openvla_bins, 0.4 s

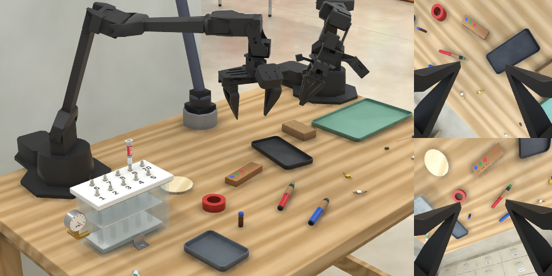R 99 -56 1545, -1 90 44, 95 -13 28, 66. L 235 -95 1674, -37 89 26, 11 -23 97, 66. Camera 793, 0 -91 -41

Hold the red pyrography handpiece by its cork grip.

156 150 137 134 156 140 232 127 155 122 131 68 130 206
